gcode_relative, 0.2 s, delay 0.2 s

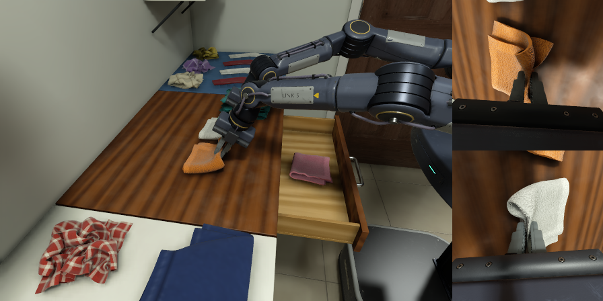R 767 -86 844, 47 1 -88, 88 1 47, 9. L 767 81 843, 47 1 -88, -88 -1 -47, 8. Base. Camera 598 720 1349, 18 -77 -61, -98 -21 -3

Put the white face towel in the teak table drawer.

T1 G91 G1 X0.0 Y0.2 Z1.2 A0.0 B0.0 C0.0 S4.9
T2 G91 G1 X0.0 Y-0.2 Z1.1 A0.0 B0.0 C0.0 S5.2
